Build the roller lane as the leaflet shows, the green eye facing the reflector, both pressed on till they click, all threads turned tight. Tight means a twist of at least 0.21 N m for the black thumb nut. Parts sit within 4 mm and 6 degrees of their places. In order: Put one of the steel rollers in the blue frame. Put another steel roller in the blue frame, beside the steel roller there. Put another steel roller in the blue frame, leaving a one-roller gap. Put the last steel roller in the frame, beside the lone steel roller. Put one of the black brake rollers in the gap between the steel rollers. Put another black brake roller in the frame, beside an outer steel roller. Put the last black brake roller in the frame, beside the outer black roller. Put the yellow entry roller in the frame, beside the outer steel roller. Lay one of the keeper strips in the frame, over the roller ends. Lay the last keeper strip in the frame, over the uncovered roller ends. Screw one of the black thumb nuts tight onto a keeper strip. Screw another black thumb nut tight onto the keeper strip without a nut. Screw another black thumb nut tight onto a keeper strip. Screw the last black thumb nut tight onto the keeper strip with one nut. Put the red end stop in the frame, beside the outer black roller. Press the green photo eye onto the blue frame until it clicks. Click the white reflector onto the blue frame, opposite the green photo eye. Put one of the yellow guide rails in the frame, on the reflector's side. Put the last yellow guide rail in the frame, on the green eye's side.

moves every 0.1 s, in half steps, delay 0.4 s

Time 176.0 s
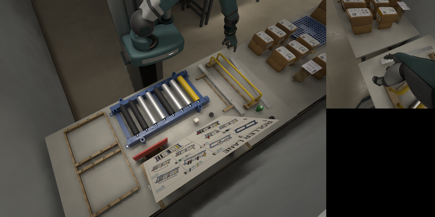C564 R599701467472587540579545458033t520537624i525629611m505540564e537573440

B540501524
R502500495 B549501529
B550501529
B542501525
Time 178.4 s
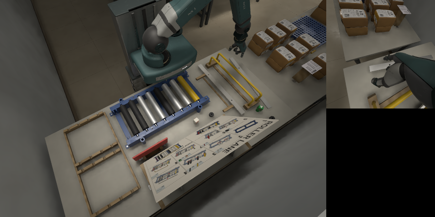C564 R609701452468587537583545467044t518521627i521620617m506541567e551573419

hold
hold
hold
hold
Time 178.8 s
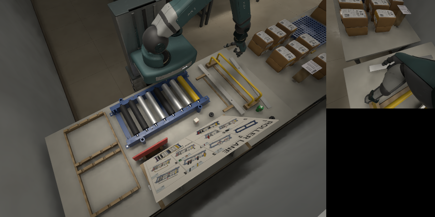C564 R609701452468587537583545467071t515488623i516606623m506543573e551573419

hold
R515506477498490492500t500505501i500496501
R531512452494478485500t500516501i499482498
R544518426490466478500t499516499i499482496
R553520413486458471500t500513495i500484488
R559524403479454468500t500511488i501488485
R560524401475452467500t501511485i502489489
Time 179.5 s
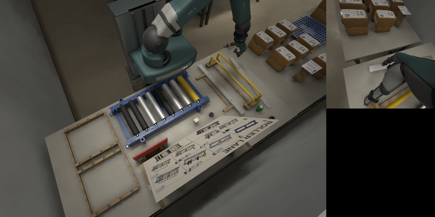C564 R611702450469589535586542470067t516491624i516602624m506544574e552573417

R558524401470454467500t501511488i501497495
R555524406469456469500t500505493i500497499
R547526419470464473500t500502498
R539528436476472480500t500502499
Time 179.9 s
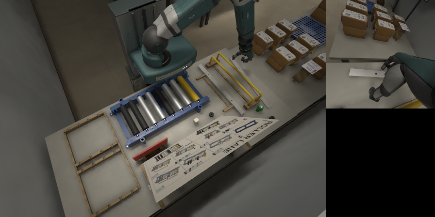C564 R622707431480597516598521495035t516511616i516578610m506544574e557578409

R523528461484484488500t500508498i501494498m500500498
R507526481t500502499i500497499m500500499
Rt500500501i500501500m500500501
R499504498499500498500t500498501
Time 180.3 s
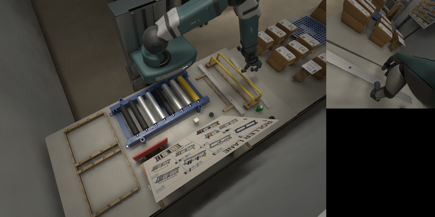C564 R634712413499600492598503521026t516518607i516574608m506544574e562584402

Rm500500501
Ri500501501
R500504500
R502520501
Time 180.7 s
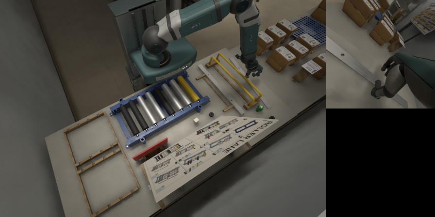C564 R636716409503599487597500526022t516521606i517572607m506544574e564587401

R504540501
R504546501498498501500
R502540499
R500528500500500500500
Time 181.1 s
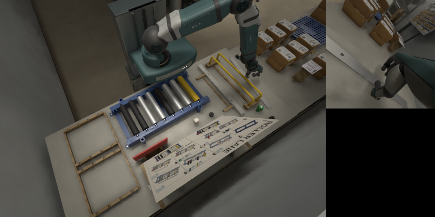C564 R636717409504599487597500526023t516521606i517573608m506544574e565588401

R500520500
hold
hold
Rt501505500i500496501
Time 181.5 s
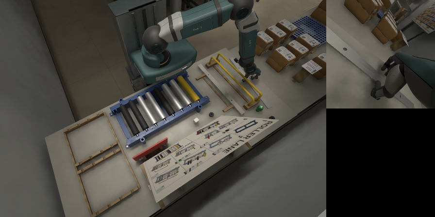C564 R637726409503599486596501527023t516521606i517573608m506544574e567595401

hold
Rt500502500
Rt500498500i500496501
hold
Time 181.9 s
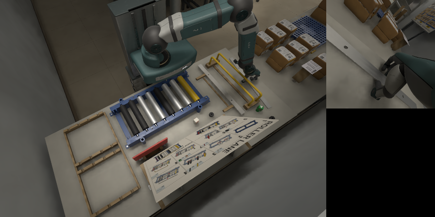C564 R637726409504599487596499526021t516521606i517572606m506544574e568596401

Ri500497502
Ri500497502
Ri500497502
Ri500496501
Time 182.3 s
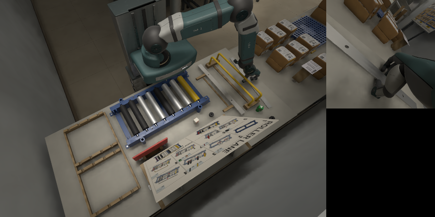C564 R638726409504599487596499526018t516522606i517567606m506544574e568596401

Ri500496501
Ri500496501
Rt500501500i500500501
Rt501506499i501496499m500500498
Rt501511498i501492497m500500497
Rt501511497i502490496m500500497
Rt501511496i502488495m500500497
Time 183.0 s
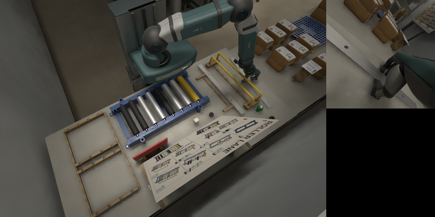C564 R638726409504599487596499526016t516521606i518562607m506543574e568596401

Rm500500497
Rm500500497
hold
Rm499497496
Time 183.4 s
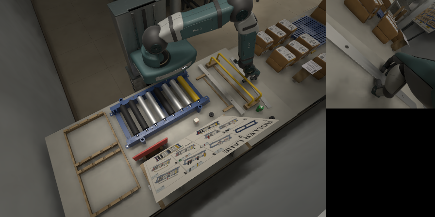C564 R637726409504599487596499526013t517526606i518563607m506544571e568596401

Rt500507497i501491497
Rm499497497
hold
hold
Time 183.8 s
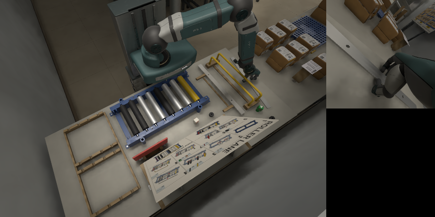C564 R637726409504599487596500527013t517526607i518564607m506543568e568596401

hold
hold
hold
hold
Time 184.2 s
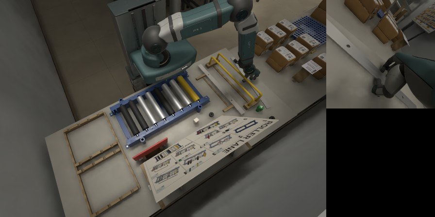C564 R637726409504599487596500527011t517526607i518564607m505540564e568596401

hold
R498504499
R498496499
R498486499
R499476498
R499460498
R499450498
R500440500i502491496
R500432500
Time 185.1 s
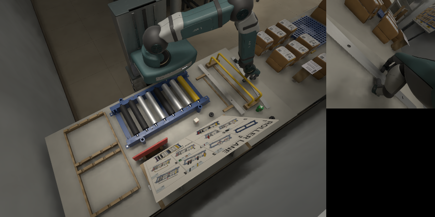C564 R637725409503599487596500527010t517527607i517564609m505540564e567593401

R500428500i502492497
R500428500
R500438500
R500450500
